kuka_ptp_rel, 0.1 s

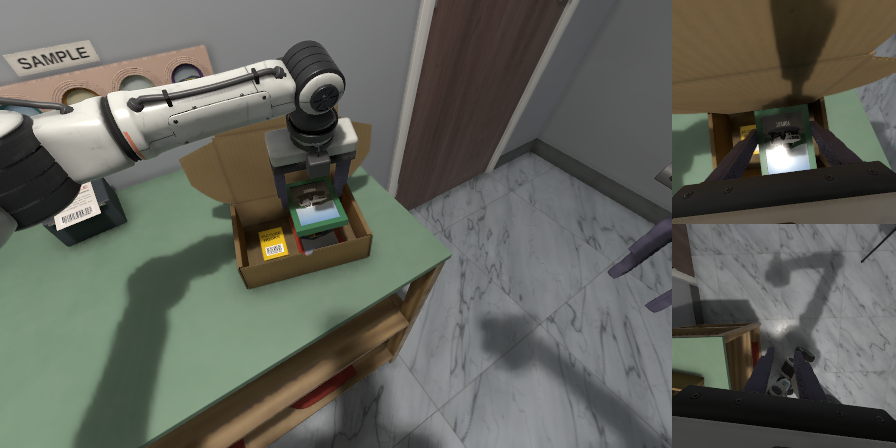R joints 73 87 -55 129 -79 106 -66, 307 -368 967, 0 -2 -100, -94 -34 1, 36. L joints 84 10 -85 76 69 -90 81, 565 30 875, 25 7 -97, 27 -96 0, 94. Torso joints 320. Base. Head -2 50. Camera 147 -3 1284, 64 -2 -77, -4 -100 0

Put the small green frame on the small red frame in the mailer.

R: PTP_REL {A1 0.39, A2 -0.30, A3 0.31, A4 -0.28, A5 0.38, A6 0.65, A7 0.11}
L: PTP_REL {A1 -0.07, A2 0.00, A3 -2.35, A4 -0.34, A5 0.53, A6 2.26, A7 0.50}
L: GRIP(89.6)
SET_torso({t1 -3.4})
